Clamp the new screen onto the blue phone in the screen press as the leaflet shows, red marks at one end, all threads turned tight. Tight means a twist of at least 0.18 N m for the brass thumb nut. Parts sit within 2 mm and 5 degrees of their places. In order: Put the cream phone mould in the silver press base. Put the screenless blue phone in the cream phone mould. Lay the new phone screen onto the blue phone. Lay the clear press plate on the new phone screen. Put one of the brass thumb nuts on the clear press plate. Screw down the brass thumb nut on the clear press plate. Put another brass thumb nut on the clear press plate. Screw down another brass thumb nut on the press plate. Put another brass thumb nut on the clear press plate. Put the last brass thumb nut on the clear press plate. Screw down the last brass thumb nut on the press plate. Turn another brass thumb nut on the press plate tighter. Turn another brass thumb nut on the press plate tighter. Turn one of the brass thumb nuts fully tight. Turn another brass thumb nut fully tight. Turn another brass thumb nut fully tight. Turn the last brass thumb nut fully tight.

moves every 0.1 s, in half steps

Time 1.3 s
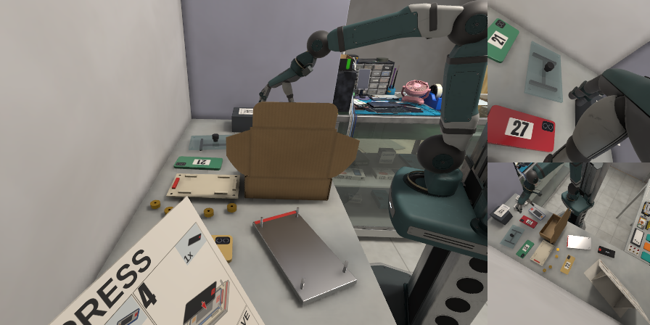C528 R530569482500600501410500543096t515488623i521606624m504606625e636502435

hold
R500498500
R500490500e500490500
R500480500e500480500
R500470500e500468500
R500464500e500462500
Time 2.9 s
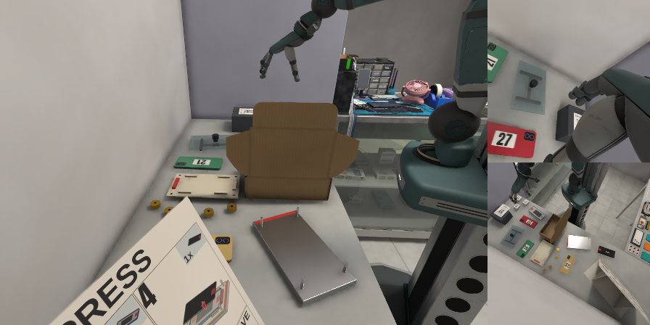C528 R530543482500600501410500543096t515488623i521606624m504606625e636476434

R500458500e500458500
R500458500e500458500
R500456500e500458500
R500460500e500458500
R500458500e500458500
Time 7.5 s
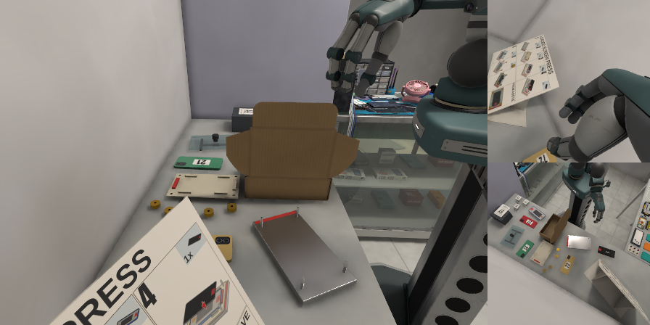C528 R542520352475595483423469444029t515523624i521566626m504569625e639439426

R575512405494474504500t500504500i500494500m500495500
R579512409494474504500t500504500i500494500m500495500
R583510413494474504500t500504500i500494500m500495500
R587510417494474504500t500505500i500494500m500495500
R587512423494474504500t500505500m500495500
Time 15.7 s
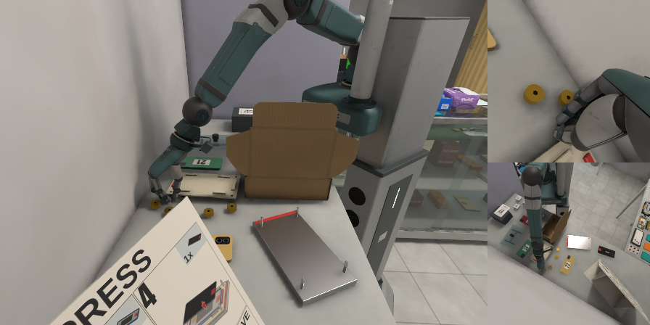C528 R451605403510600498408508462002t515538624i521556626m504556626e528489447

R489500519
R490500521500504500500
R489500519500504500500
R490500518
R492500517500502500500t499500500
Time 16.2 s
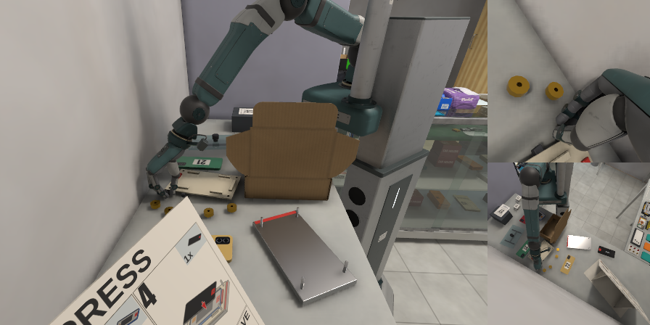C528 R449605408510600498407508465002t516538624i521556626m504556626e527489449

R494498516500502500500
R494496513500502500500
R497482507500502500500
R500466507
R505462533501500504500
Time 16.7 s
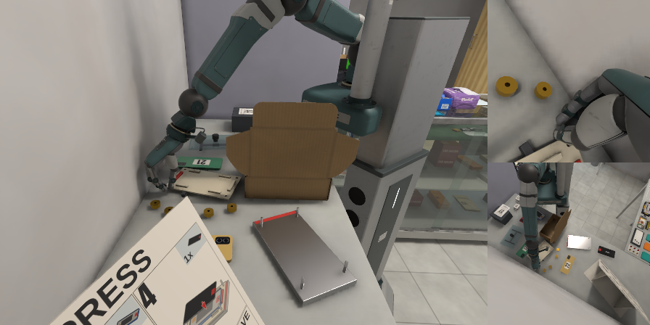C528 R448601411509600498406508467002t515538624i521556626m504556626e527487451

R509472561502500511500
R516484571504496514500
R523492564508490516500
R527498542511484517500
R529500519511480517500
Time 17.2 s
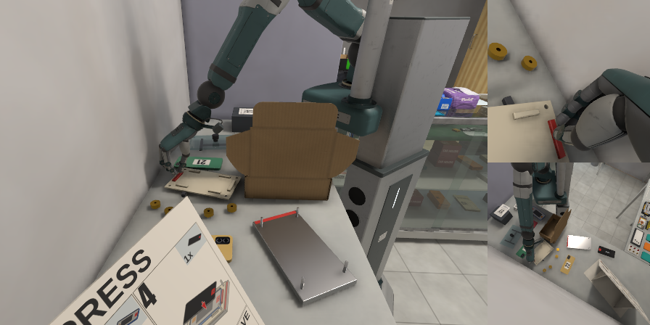C528 R453598425495600504409497459002t515538624i521556626m504556626e531477457

R530502502512478514500
R531502492512476511500
R529502490512476511500
R529502490513476513500
R529502490512476511500
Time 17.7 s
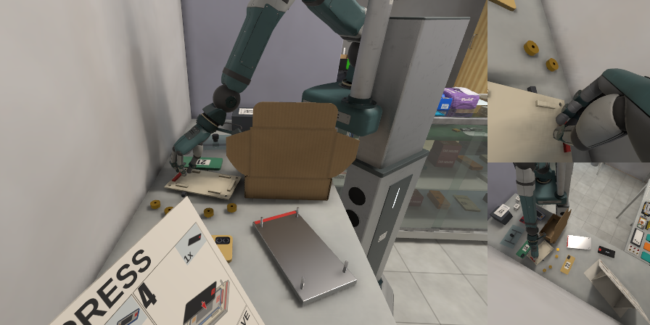C528 R460598424482597513420493440002t515538624i521556626m504556626e534474456

R531502489514478510500
R532502491514478510500
R531502492514476510500
R528502491514478510500
R526504492513480508500
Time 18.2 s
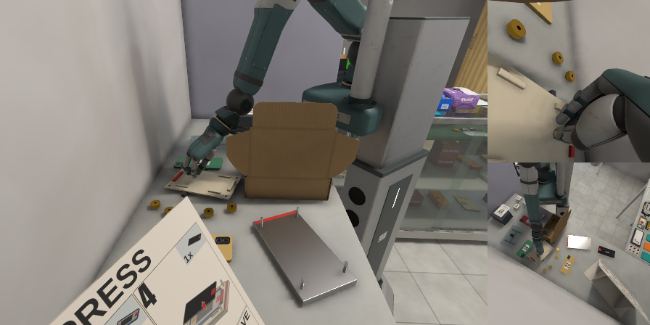C528 R467599422469593520435494425002t515538624i521556626m504556626e536472453

R523504495511484505500
R517502496508488504500
hold
hold
R500500500500500500500
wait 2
Rt500491502i501510501m499505500
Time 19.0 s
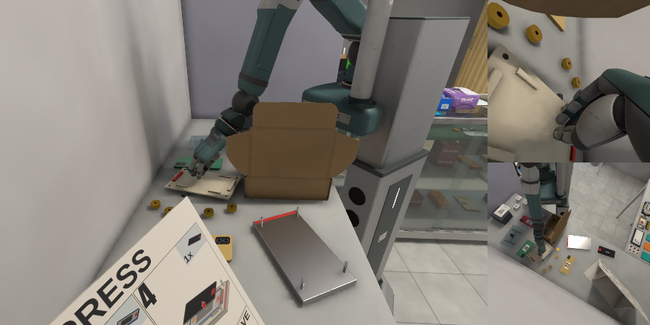C528 R469599422465591522440496420002t515538624i521556626m504556626e537471452

Rt500470503i501536500m499522502
Rt499447496i501555493m499552496
Rt499443487i500562481m500561487
Rt500457484m501550482
Rt500474484i499520487
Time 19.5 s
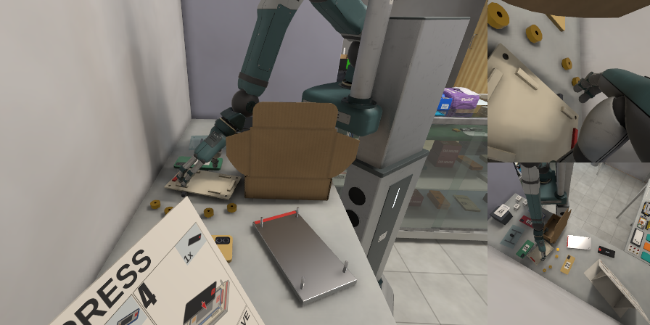C528 R469599422465591522440496420096t514478617i522623613m504618617e537471452

Rt501486489i499507494
Rm500505497
R498500501t501502502i500496503m500498502
R486504507501504497500i500498502m500499501
R474512515499506496500t500503503i500496504m500496503
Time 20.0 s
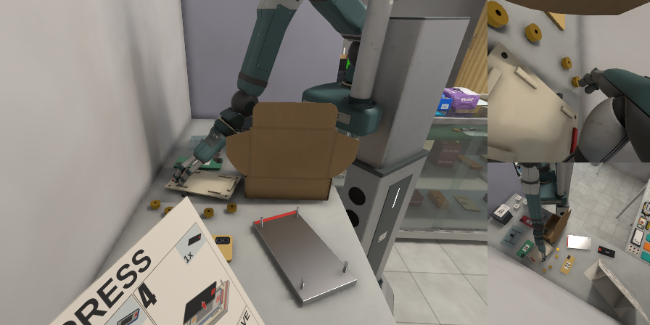C528 R468599422466591522439497420096t515467610i521627609m504627611e537472453

R470524517499508496500t500501500i500499500m500499500
R476530514499506496500t500503501i500497501m500498501
R486530507t500500499i500499501m500500501
R495524503t500502501i500498502m500499501
R501514502t500502501i500497502
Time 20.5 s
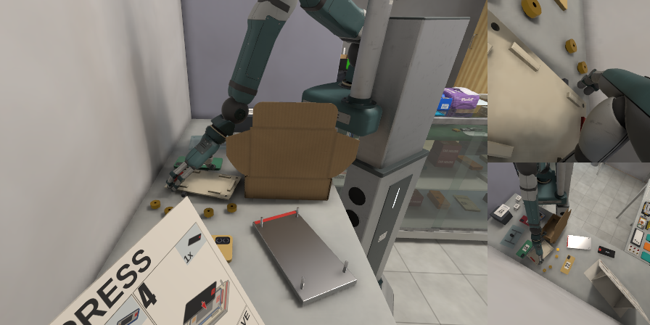C528 R463606425470592524436499423096t515469610i521625611m504626612e532478453

Rt500502502
Rt500499500i500502499
Ri500501500
Rt500501501i500499501m500498501
Rt500499500i500501500m500501500
Rt501499501i501499502m500501500
Rt502505504i502498502
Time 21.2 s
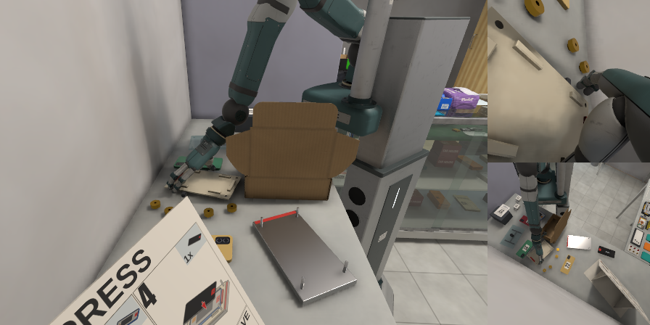C528 R464607425470592524436499423096t516469612i521624613m504625613e532478453

hold
Rt502507504i501496502
Rt502506504i500496502
Rt502505503
Rt502505503i500497502
Rt502507504i500497502
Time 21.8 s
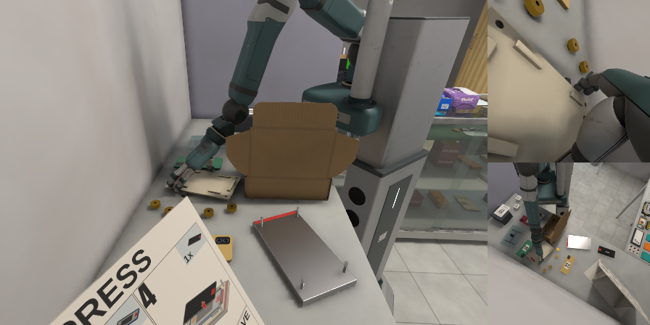C528 R464607425470592524436499423096t518477618i523618616m504625613e532478453

Rt502508504
Ri500496502
R499502498
R499502498t502508503
hold
R498500501497504499500
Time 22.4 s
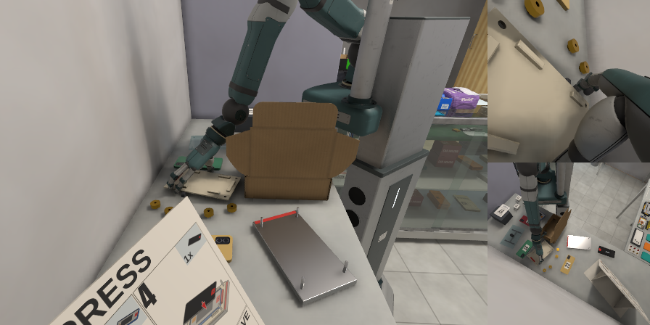C528 R464607425470592524436499423096t518479619i523617617m504625613e532478453

R497500502495508496500
R496500505492514491500
R496500505491516489500
R496500505489518490500
R497500507488520489500
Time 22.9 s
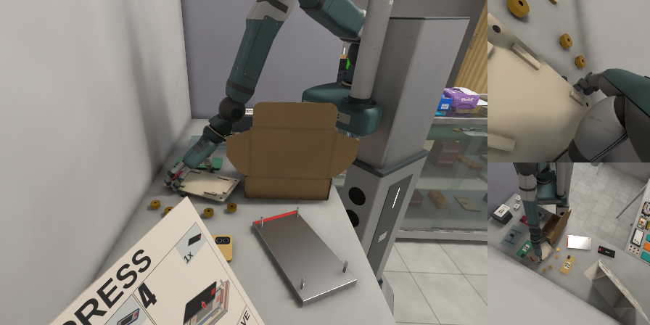C528 R463607425478595521429499430096t518481620i523618617m504625613e531478454

R497500507488522489500
R496500505486524490500
R497500507486524490500
R497500507486524490500
R497500507486524490500
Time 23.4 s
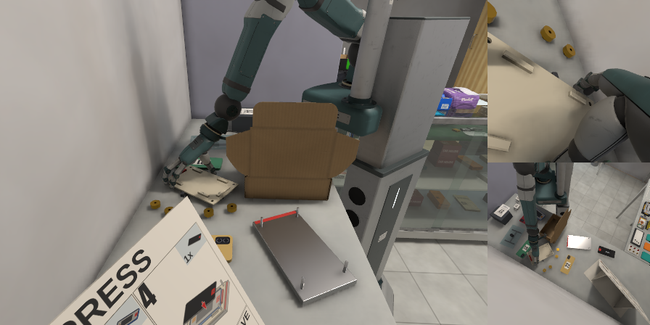C528 R463607426492599511415500447096t518481620i523618617m504625613e531478455

R499500506485526491500
R500500507485526491500
R500500507484524494500
R500500507485524495500
R499502506487522494500
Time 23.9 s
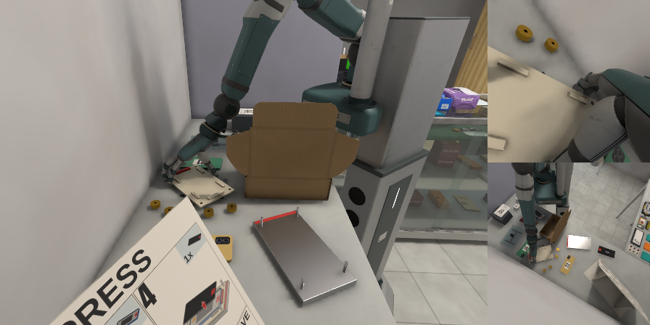C528 R463607427501600498405500468096t519482620i523618617m504626613e530478457

R501502504487520494500
R501500504488518496500
R501500504489518498500
R501500504489516498500t501506502
R501502504492510498500
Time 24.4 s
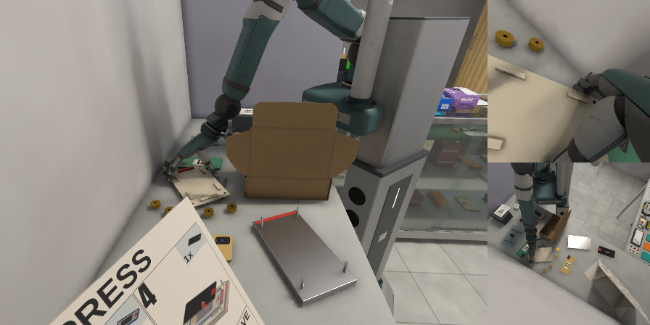C528 R463607427503599487401501484096t520482620i523618617m504626612e530478457

R499500503497504499500t501506502
Rt500506502
Rt500507503i499497502
hold
Rt500503501i500498501
Rt500500499i500499500
R500502500
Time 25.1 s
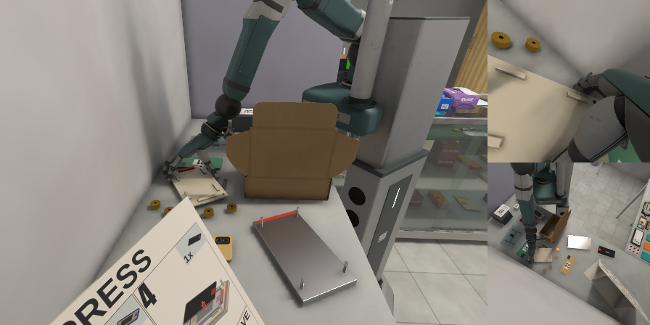C528 R463607428503599485401501485096t520482620i523619617m504626612e530478458

hold
R502500499500498500500
R502498496504494502500t500501501
R503498493505490504500
R505498489507488503500m500499501
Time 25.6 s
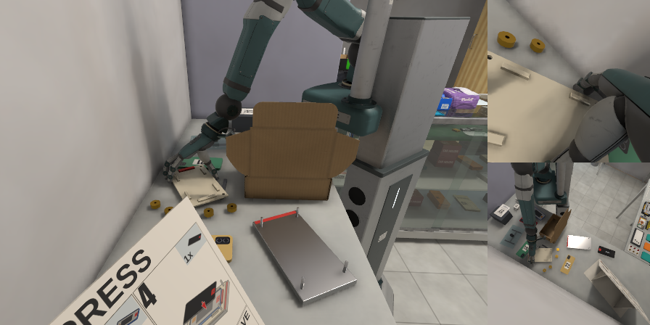C528 R464607427502599488402499480096t520482620i523618617m504626613e530478457

R504498488507488503500m500496503
R504498488507486503500m500495504
R504498488508486504500
R504498488508486504500
R502498489507488503500
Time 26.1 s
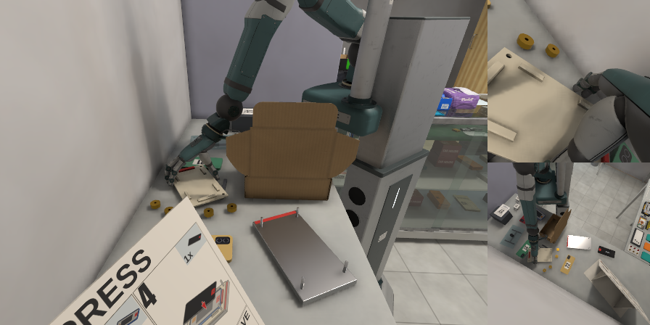C528 R465607424500600495405498468096t520483620i523618617m504621617e531478455

R502500489507488503500
R504500488507486503500t501500500
R507500488508486504500t500501500
R505500489508486504500t499500500
R503502491507488503500
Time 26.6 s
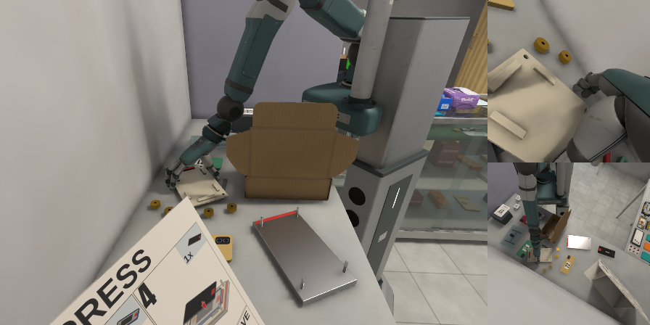C528 R466607421497600502410498457096t519483620i523618617m504621617e532478454

R502502489507488503500
R503500491507490503500
R503500493504494502500t500501500
hold
R502500499500500500500t501502501
Rt502502501
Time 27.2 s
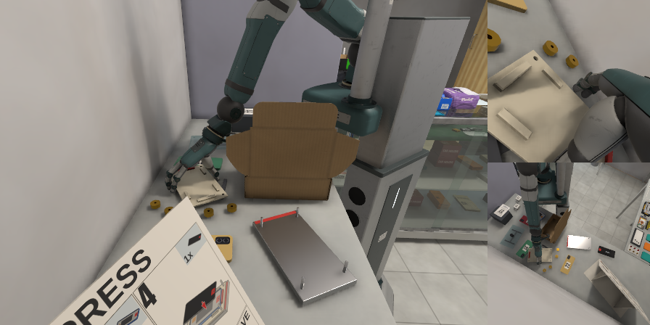C528 R466607420495600505413498451096t518482620i523618617m504621617e532478452

R500500500t503502500
Rt501492497i499497502m500496503
Rt501492497i499492503m499492502
Rt502499500m499492502
Rt497509504i500492503m500492502
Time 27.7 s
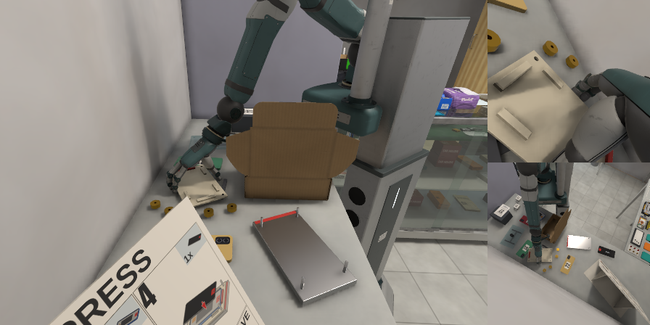C528 R466607420495600505413498452096t521476618i522612619m504614619e532478452

Rt493508503i499497502m500493502
Rt491506502i499497502m500494502
Rt488505500i500492502m500493501
Rt491505501i500492502m500492501
Rt495506502i500494502
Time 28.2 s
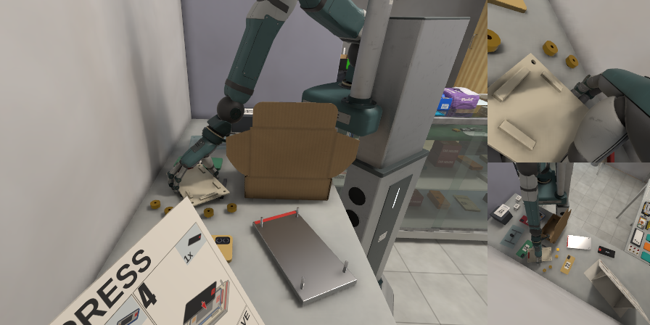C528 R466607420495600505412498452096t509479619i522607621m504608621e532478452

Rt503507503i499497501m500495501
Rt508508504
Rt511507504m499496501
hold
E508502
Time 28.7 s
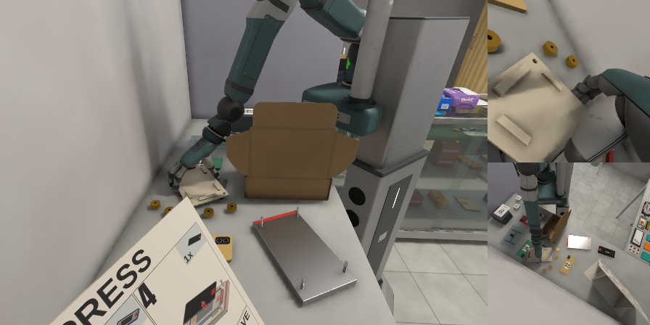C528 R466607420495600505413498452096t517478619i521608621m503608621e532478452

E530508
E564516
E598525
E624531
E635534
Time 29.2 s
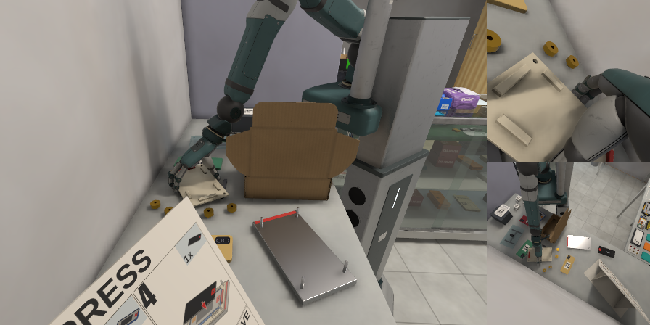C528 R466607420495600505413498451096t517479620i521608621m502608621e532478452

E630532
E609527
E575519
hold
hold
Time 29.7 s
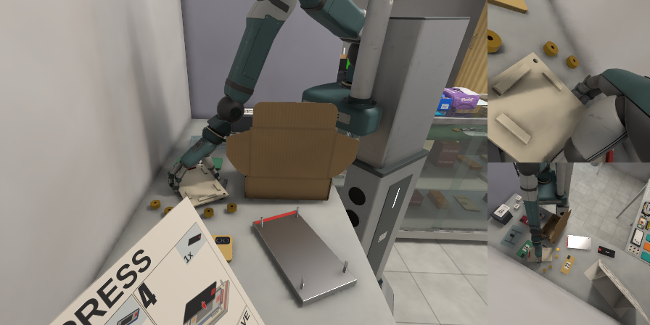C528 R466607420495600505413498451096t518479620i521608621m502608621e532478452

hold
hold
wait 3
R499498502
R499494502
R499488502
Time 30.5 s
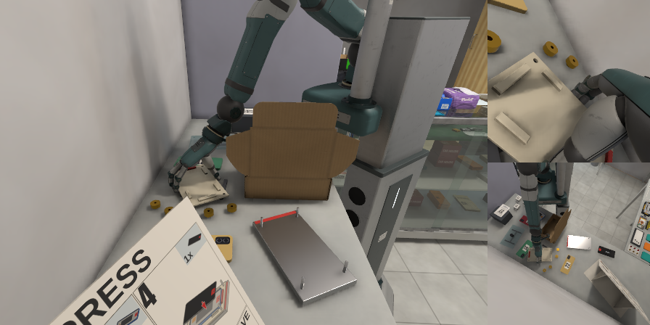C528 R466607420495600505413498451096t519479620i521608621m502608621e532478452

R499482502
R499474502
R499470504t499506502m500496501
R498462512500502500500t497503501i500498501
R498452525500504500500t496501500m500498500
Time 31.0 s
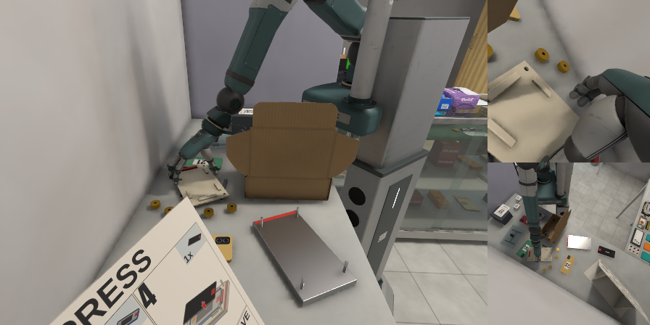C528 R466600421495600505412498452096t519486623i521605622m503603622e535473454

R497440541500508500500i500499500
R498456533t499500500
hold
R499500502
R500500500t499504501i500500501m501501503
